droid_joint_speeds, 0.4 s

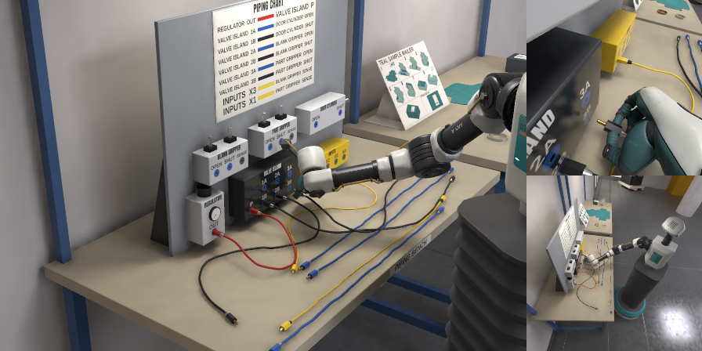R joints 5 46 66 4 -82 143, 310 -716 37, 31 -33 -89, -79 -61 -5, 2, tips 18 34 106, 18 57 107, 7 46 61, -11 44 55, -22 43 50. Torso joints 414. Base. Camera 909 1140 963, -23 -89 -40, -97 25 -1

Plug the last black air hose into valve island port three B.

[0.09, -0.01, -0.13, -0.03, 0.13, -0.09, 1.00, 0.000, -0.003, 0.002, -0.001, 0.004, 0.002, 0.000, 0.000, 0.000, 0.000, 0.000, 0.003, 0.002, -0.002, 0.003, 0.000, 0.000, 0.000, 0.000]
